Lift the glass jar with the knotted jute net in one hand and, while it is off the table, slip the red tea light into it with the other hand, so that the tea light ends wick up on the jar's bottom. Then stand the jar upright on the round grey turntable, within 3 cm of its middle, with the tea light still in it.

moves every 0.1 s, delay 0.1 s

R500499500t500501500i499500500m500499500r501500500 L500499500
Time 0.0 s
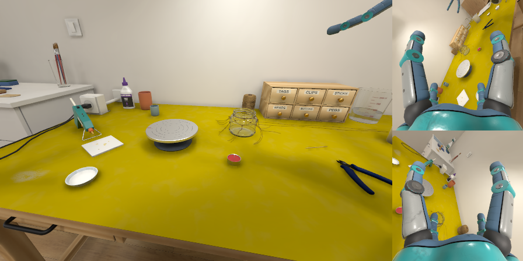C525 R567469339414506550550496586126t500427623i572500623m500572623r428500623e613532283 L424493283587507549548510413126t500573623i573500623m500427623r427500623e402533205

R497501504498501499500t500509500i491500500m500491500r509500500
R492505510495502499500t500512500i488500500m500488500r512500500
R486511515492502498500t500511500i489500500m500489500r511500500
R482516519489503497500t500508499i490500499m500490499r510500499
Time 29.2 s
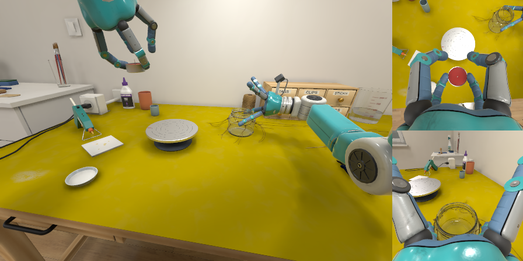C525 R546537394409500541529570565126t500395599i603500601m500593611r407500611e581539301 L471499341516576563582454535049t500531623i531500623m500468623r468500623e429495254

Rr498500498
Rm500503497r497500497
Rm500497503r503500502
Rm500490507r510500507
Rm500490508
Rm500483510r517500510
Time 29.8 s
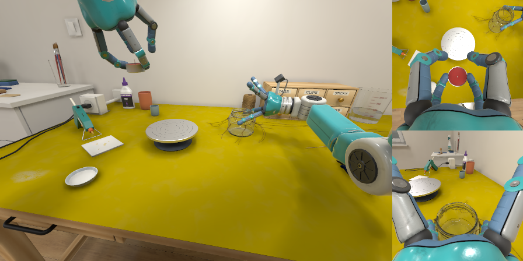C525 R546537394409500541529570565126t500395599i603500601m500588615r414500617e581539301 L471500341516576563582454535049t500531623i531500623m500468623r468500623e429495254

Rm500482509r518500509
Rm500482508r518500508
Rm500481507r519500507
Rm500481506r516500505
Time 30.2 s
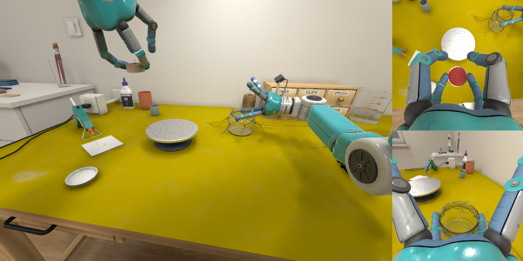C525 R546537394409500541529571565126t500395599i603500601m500573624r432500626e581539301 L471500341516576563582454535049t500531623i531500623m500468623r468500623e429495254

Rm500481505
Rm500480505r511500503
Rm500481505
Rm500483505r511501503
Lr519500493
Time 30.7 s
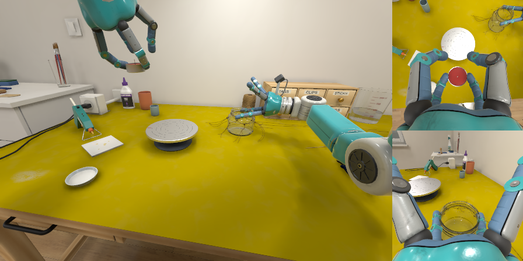C525 R546537394409500541529570565126t500395599i603500601m500571624r434500627e581539301 L471499341516576563582454535049t500531623i531500623m500468623r468500623e429495254

Lm500519493
hold
hold
hold
hold
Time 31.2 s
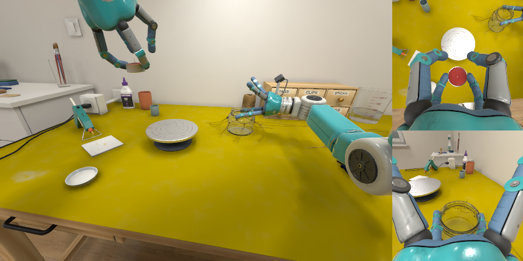C525 R546537394409500541529570565126t500395599i603500601m500572624r435500628e581539301 L471500341516576563582454535049t500531623i531500623m500468623r468500623e429495254

hold
Lm500520493
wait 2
R500496500
R500493500
R500488499
R500485499
R501483499
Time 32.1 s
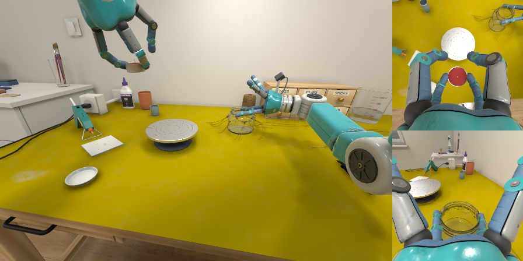C525 R546534394409500541529571565126t500395599i603500601m500572624r435500628e582539301 L471500341516576563582454535049t500531623i531500623m500468623r468500623e429495254

R501483499
R500487499
R500493499 Lr519500494
Lm500520494
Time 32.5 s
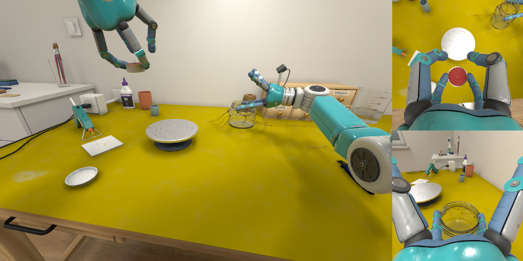C525 R546529394409500541529571565126t500395599i603500601m500572624r435500628e582538301 L471500341516576563582454535049t500531623i531500623m500468623r468500623e429495254

hold
hold
hold
Lm500520493
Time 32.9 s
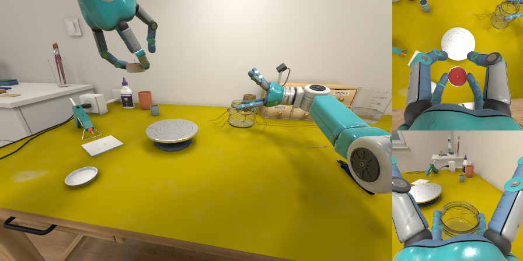C525 R546529394409500541529571565126t500395599i603500601m500572624r435500628e582538301 L471500341516576563582454535049t500531623i531500623m500468623r468500623e429495254

hold
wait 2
R497491497500499500500
R493485493500498500500
R486481488501495500500 L500498499
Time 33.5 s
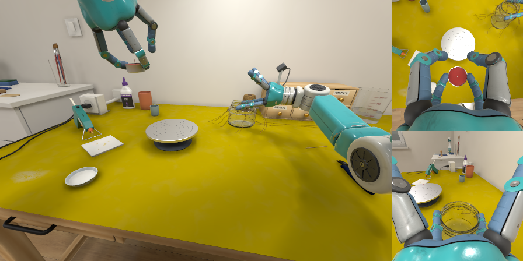C525 R545528394409500541529571565126t500395599i603500601m500572624r435500628e582538301 L471500341516576563582454535049t500531623i531500623m500469623r468500623e429495254

R481481483501493500500e493502499
R474480478501490500500
R468481474501487501500
R463482471501485501500
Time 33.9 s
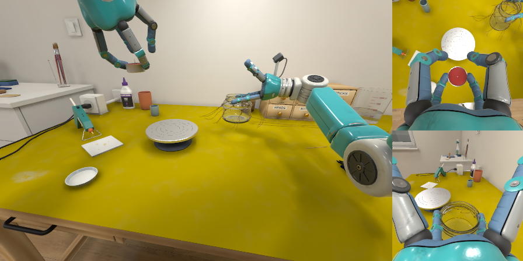C525 R537521387405500531522570568126t500395599i603500601m500572624r435500628e580539300 L470500341516576563582454535049t500531623i531500623m500469623r468500623e429495254

R461483469501484501500
R460485468501483500500 Lm500520492r520500493
R460487467501483500500
R459488467501483501500
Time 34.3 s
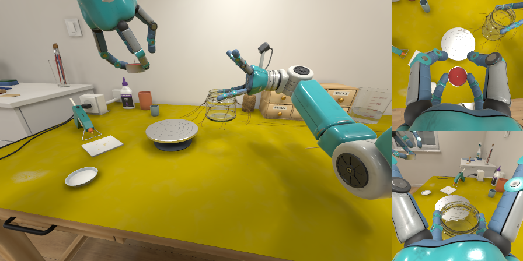C525 R520514374400499508505569572126t500395599i603500601m500572624r435500628e576540301 L470500341516576563582454535049t500531623i531500623m500469623r468500623e429495254

R458489468502483501500
R458489468502483501500
R459490468501484500500 Lm500519493
R459492468501484500500e473498504
